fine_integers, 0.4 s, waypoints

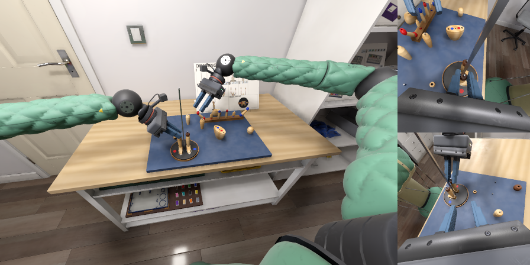R 654 -183 176, -27 66 -70, 93 38 0, 34. L 570 -69 120, -9 -70 -71, -99 14 0, 16. Camera 143 -26 484, 73 -22 -65, -29 -96 0
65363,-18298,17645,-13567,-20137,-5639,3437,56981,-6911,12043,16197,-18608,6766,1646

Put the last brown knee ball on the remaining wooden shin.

65378,-18284,17625,-13561,-20136,-5646,3437,56902,-6859,12011,16211,-18610,6757,2746
